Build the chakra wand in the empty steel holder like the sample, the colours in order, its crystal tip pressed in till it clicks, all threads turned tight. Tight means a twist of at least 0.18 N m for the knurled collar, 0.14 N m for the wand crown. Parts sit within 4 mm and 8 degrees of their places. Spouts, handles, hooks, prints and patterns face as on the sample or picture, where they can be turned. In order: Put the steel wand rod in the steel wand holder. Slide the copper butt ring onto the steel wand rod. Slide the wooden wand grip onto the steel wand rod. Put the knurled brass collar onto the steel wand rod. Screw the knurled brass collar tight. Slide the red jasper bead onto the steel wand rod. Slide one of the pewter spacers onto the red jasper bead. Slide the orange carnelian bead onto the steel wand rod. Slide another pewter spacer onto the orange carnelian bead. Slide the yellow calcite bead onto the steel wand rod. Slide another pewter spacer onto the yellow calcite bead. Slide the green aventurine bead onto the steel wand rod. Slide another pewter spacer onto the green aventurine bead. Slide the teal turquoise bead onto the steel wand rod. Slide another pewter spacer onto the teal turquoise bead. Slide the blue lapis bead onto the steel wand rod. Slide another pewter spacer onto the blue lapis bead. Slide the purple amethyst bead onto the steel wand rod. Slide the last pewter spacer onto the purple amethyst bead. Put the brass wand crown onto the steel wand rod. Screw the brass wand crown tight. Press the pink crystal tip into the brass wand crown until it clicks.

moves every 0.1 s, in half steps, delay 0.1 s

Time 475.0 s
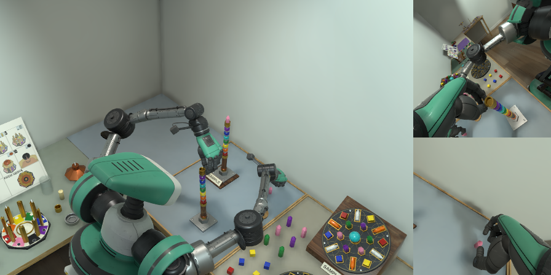C540 R581865601490599511573500568016t517525606i517569607m506544574r490540566l478539559e545810497 L509801559500600500438500578000t514457624i523439625m506447625r490460566l479461559e424786602

Lt504477490i498514496m499510494r500500497l500500497
Lt504474487i498515495m499512493r500500498l501500498
Lt502487493i499506497m500505496
Lt500511501i500494500m501491500r500500502l500500501
Lt500524503i501488501m501485501l500500502
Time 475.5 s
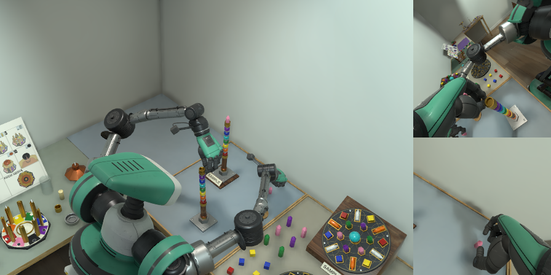C540 R581865601490599511573500568016t517525606i517569607m506544574r490540566l478539559e545810496 L509801560500600500437500578000t516451621i523442624m505447623r490460564l479461557e424786602

Li501486501r500500502
Lt500523503m500487502
Lt500516500r500500501
Lt500507500
Lt500501500
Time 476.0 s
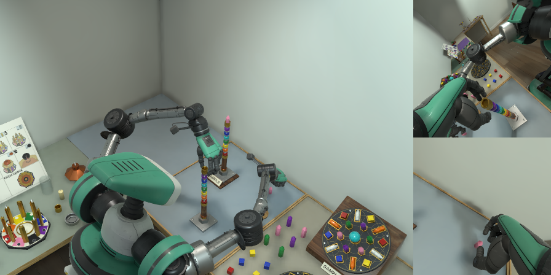C540 R581865601490599511573500568016t517525606i517569607m506544574r490540566l478539559e545810497 L509801559500600500437500578037t515481624i524429625m506429625r490460566l479461559e424786602

Lt500497500
hold
hold
hold
hold
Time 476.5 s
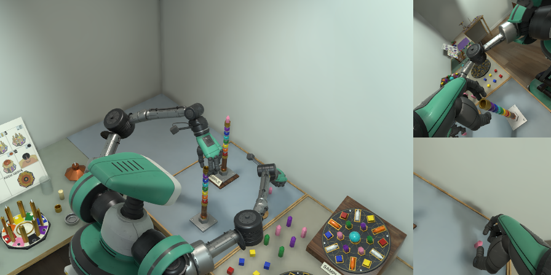C540 R581865601490599511573500568016t517525606i517569607m506544574r490540566l478539559e545810497 L509801560500600500437500578034t515478624i524429625m506429626r490460566l479461559e424786602

hold
hold
hold
L499498499500490500500
L499500499500480500500
L497500500500472500500
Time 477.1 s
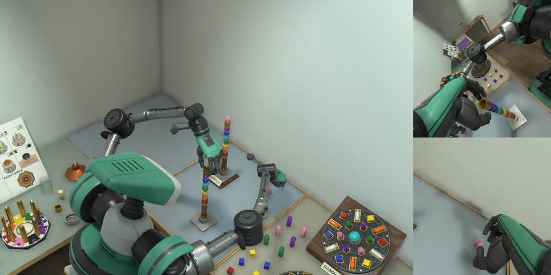C540 R581865601490599511573500568016t517525606i517569607m506544574r490540566l478539559e545810497 L509801559500600500436500576034t515478624i524429625m506429626r490460566l479461559e423786602

L497500500500468500500e476486499
L497498500501468501500
L499498499501474501500
L499500499500484500500
hold
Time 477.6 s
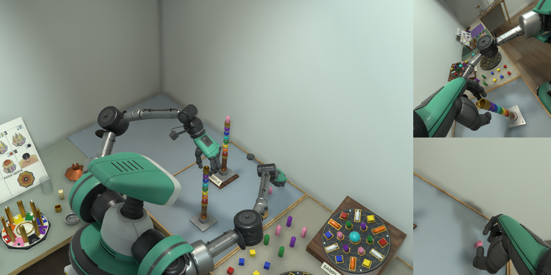C540 R581865601490599511573500568016t517525606i517569607m506544574r490540566l478539559e545810497 L509801559500600500417500556034t515478624i524429625m506429626r490460566l479461559e417783602

hold
hold
Lt500498500i500502500m500503500
L499502499t500496500i500504500m500505500
Lt500496500m500506499
Lt500496500i500504500m500506499
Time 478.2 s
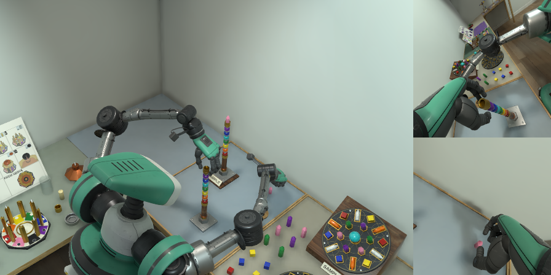C540 R581865601490599511573500568016t517525606i517569607m506544574r490540566l478539559e545810497 L509801560500600500417500555029t515476624i524431625m506432626r490460566l479461559e417783602

Lt500496500i500504500m500505500
Li500504500m500504500
Lt500496500i500504500m500504500
Lt500496500i500504500m501500500
L497500497t500501500i500504500
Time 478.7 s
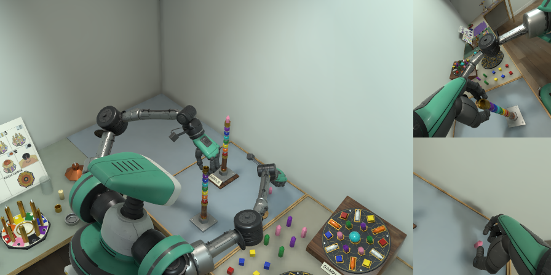C540 R581865601490599511573500568016t517525606i517569607m506544574r490540566l478539559e545810497 L509801560500600500417500555019t515472624i524437625m506438625r490460566l479461559e417783602

L496500496501500499500t500498500i499500500m500501500
L493500493t500493498i499502499m500505498r500500499l500500499
L493498493503500497500t501491498r500500497l500500497
L493498493t501491498i499503499l501500497
L493498493503500500500t501491498i499504499r500500497
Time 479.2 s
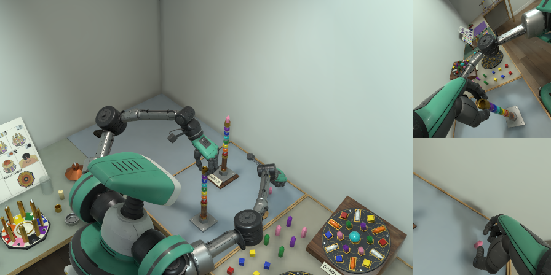C540 R581865601490599511573500568016t517525606i517569607m506544574r490540566l478539559e545810497 L507802558501600501417500555018t515471624i524437625m507438625r490460564l479461558e416783603

Lr500500497l501499497
Lm499505498
Lr500500497
Lt501491497r500499497l500500498
L499498499l500500498
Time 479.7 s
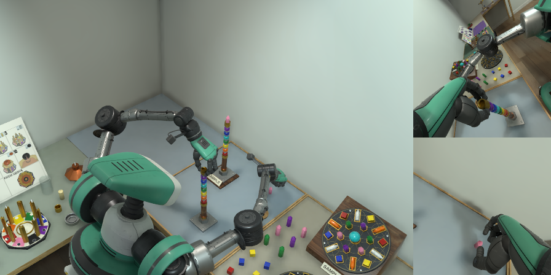C540 R581865601490599511573500568016t517525606i517569607m506544574r490540566l478539559e545810497 L507802558501600502417499555017t515470624i523438625m506438625r490460560l479460554e416783602

L497498497501500499500r500499497
L494498497t501491498l500499499
L494498497
L496498496r499499499l500499499
L496498496501500499500
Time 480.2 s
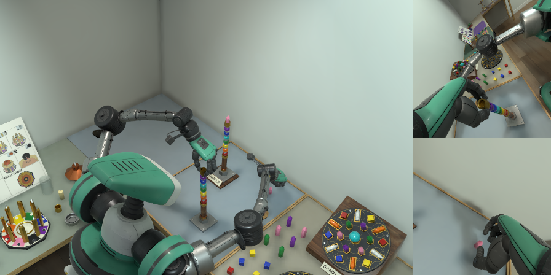C540 R581865601490599511573500568016t517525606i517569607m506544574r490540566l478539559e545810497 L506802557502600503417500555017t515470624i523438625m506438625r490459557l479459552e415783602

L496498496e491492497
L494498494
L494498494
L494498494501500499500t502489497i500505499m500506498r500499499l500499500
L500498500500500500500t502488497m500507498
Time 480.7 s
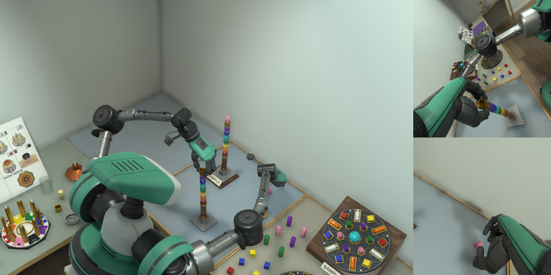C540 R581865601490599511573500568016t517525606i517569607m506544574r490540566l478539559e544810497 L505802557503600504417500555017t514470624i523438625m506438625r490458556l478459551e414782602

hold
Li499505498m500507497
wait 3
Lt502485495i499506498m500508496
Lt503475490i498511496m499513494r500500501
Lt504470487i498513495m499515493
L499498499501500499500t504470487i497514495m499516493
Lr500499499
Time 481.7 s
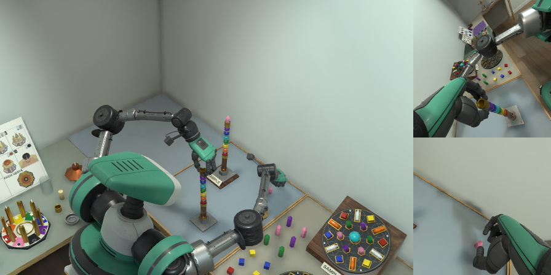C540 R581865601490599511573500568016t517525606i517569607m506544574r490540566l478539559e544810497 L506802557503600504417500555014t514468624i524439625m505438625r490457557l478458551e414782602

L497496497500502500500t505471488m500517493
L499498499500512500500i498515495
L499498499500522500500
L499498499500528500500
L497498497500532500500
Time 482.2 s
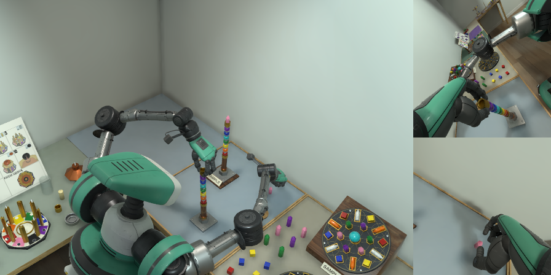C540 R581865601490599511573500568016t517525606i517569607m506544574r490540566l478539559e544810497 L506802557503600503425500566014t516469624i524439625m505440625r490457556l478458551e416784603

L499496499501534501500
L499496499501532501500t501470487i497515494m500514493
L497496497500520500500e513502498
L497496497t497470487
R499496499 L497496497500502500500
